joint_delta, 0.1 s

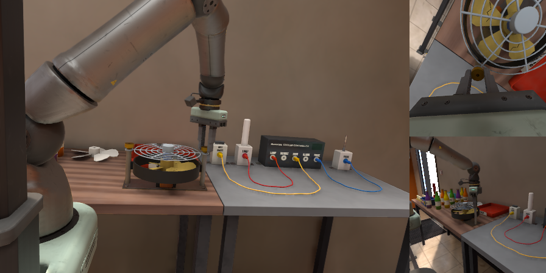R joints 86 41 58 99 -39 62 -149, 405 -374 933, 0 0 -100, 73 69 0, 25. Torso joints 475. Base. Camera -460 -207 1130, 97 -18 -18, -17 -98 9

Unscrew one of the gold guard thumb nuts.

R494494490500508496534515 B500500500
